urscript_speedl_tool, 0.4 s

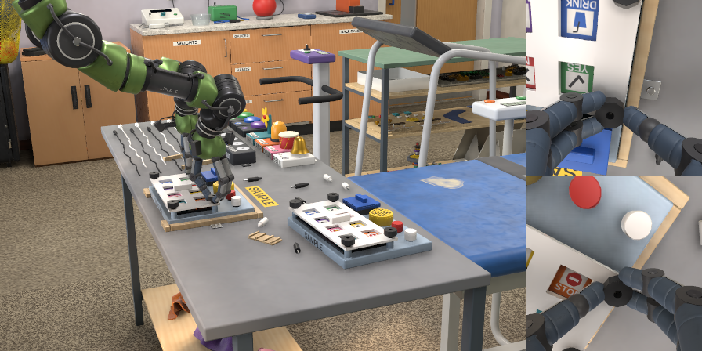R -130 525 1527, 7 100 -6, 81 -9 -57, 12, tips 0 -15 143, 12 12 146, -12 16 146. L -204 524 1749, 3 100 -9, -34 10 94, 13, tips 0 14 144, 12 -16 146, -12 -15 146. Base. Camera 1387, -1 30 95, 100 3 0

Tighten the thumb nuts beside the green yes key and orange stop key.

speedl(in_tool([0.003, 0.001, -0.002, 0.01, -0.18, 1.93]), a=5) # right
rq_move(255) # right
set_thumb([0.000, 0.000, 0.000]) # right
set_index([0.000, 0.000, 0.000]) # right
set_middle([0.000, 0.000, 0.000]) # right
speedl(in_tool([-0.001, 0.001, -0.002, -0.02, 0.03, 0.47]), a=5) # left
rq_move(255) # left
set_thumb([0.000, 0.000, 0.000]) # left
set_index([0.000, 0.000, 0.000]) # left
set_middle([0.000, 0.000, 0.000]) # left
set_base([0.000, 0.000, 0.000])
